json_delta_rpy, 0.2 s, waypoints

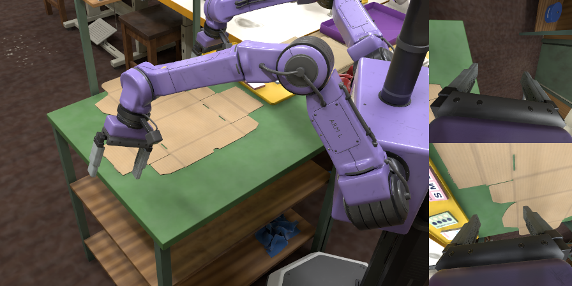R 579 -369 108, 21 -7 -98, 57 82 6, 94. L 613 243 176, 23 37 -90, 69 59 42, 94. Base. Camera 226 894 884, 18 -74 -65, -96 -26 3

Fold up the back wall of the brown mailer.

{"right": {"position": {"x": -0.1, "y": -0.3, "z": -0.2}, "rotation": {"roll": 0.1, "pitch": 0.1, "yaw": 0.0}}, "left": {"position": {"x": 36.6, "y": -145.0, "z": -51.0}, "rotation": {"roll": -6.4, "pitch": -5.4, "yaw": -7.7}}}
